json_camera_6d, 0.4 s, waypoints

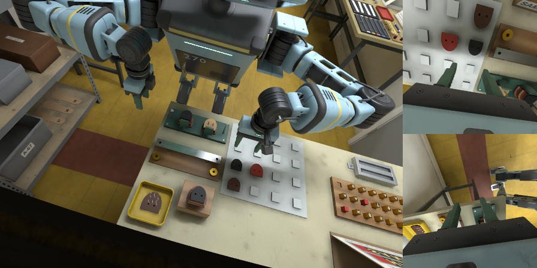R -201 -116 682, -15 53 84, 23 -80 55, 46. L 154 40 670, -14 53 84, -96 -28 2, 59. Base. Camera 650, 15 -53 -84
{"right": {"position": [-0.201, -0.116, 0.682], "rotation": [-0.961, -0.277, 0.001, 0.232, -0.805, 0.546], "gripper": 0.046}, "left": {"position": [0.154, 0.040, 0.670], "rotation": [-0.240, 0.802, -0.546, -0.961, -0.275, 0.018], "gripper": 0.059}, "base": [0.000, 0.000, 0.000]}

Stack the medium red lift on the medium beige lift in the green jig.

{"right": {"position": [-0.201, -0.116, 0.683], "rotation": [-0.962, -0.273, -0.001, 0.228, -0.804, 0.549], "gripper": 0.046}, "left": {"position": [0.202, 0.105, 0.677], "rotation": [-0.230, 0.802, -0.551, -0.964, -0.265, 0.018], "gripper": 0.058}, "base": [-0.001, 0.000, 0.000]}
